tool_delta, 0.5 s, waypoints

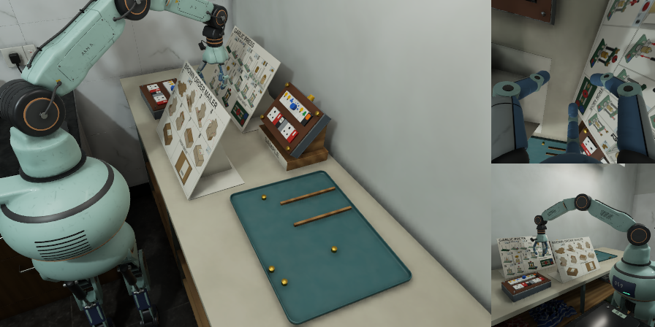R -114 638 1264, -1 100 0, 99 1 17, 67, tips 0 -48 147, 33 19 147, -33 19 147. Base. Camera 792, 0 64 77, 100 0 0

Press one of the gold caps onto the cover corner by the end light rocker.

R365566491500500525466t500523500i486492500m513493500 B500500500
